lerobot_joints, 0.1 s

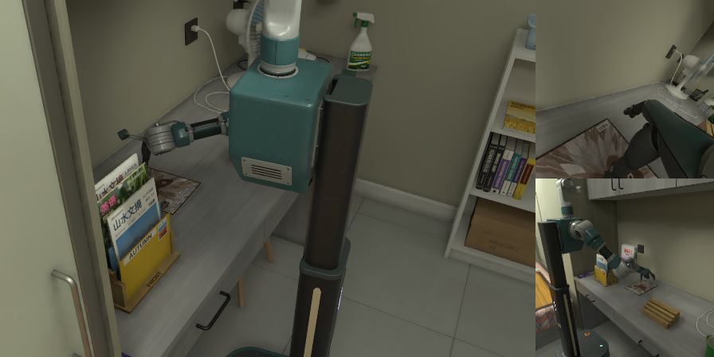R joints 19 42 -43 97 -8 -84 114, 537 -320 832, 32 -9 -94, 36 -91 21, 96, tips 15 -13 123, 24 103 125, 6 107 126, -10 40 66, -21 39 59. Torso joints 787. Base. Camera -188 965 1808, 20 -79 -58, -96 -28 6
{"j1.pos": 18.8, "j2.pos": 42.5, "j3.pos": -43.4, "j4.pos": 96.5, "j5.pos": -7.9, "j6.pos": -84.3, "j7.pos": 114.2, "grip.pos": 100, "thumb_x.pos": 15.3, "thumb_y.pos": -12.6, "thumb_z.pos": 122.9, "index_x.pos": 23.6, "index_y.pos": 103.1, "index_z.pos": 125.2, "middle_x.pos": 5.8, "middle_y.pos": 106.5, "middle_z.pos": 125.6, "ring_x.pos": -9.9, "ring_y.pos": 40.1, "ring_z.pos": 65.8, "little_x.pos": -21.1, "little_y.pos": 39.2, "little_z.pos": 59.3, "t1.pos": 787.1, "forward.pos": 0.0, "left.pos": 0.0, "turn_left.pos": 0.0}

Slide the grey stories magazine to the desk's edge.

{"j1.pos": 20.7, "j2.pos": 37.3, "j3.pos": -41.4, "j4.pos": 92.6, "j5.pos": -9.4, "j6.pos": -86.3, "j7.pos": 123.5, "grip.pos": 100, "thumb_x.pos": 15.7, "thumb_y.pos": -12.5, "thumb_z.pos": 123.0, "index_x.pos": 23.9, "index_y.pos": 105.7, "index_z.pos": 124.3, "middle_x.pos": 5.3, "middle_y.pos": 106.8, "middle_z.pos": 125.6, "ring_x.pos": -10.3, "ring_y.pos": 40.4, "ring_z.pos": 65.5, "little_x.pos": -20.8, "little_y.pos": 39.1, "little_z.pos": 59.3, "t1.pos": 786.3, "forward.pos": 0.0, "left.pos": 0.1, "turn_left.pos": 0.0}
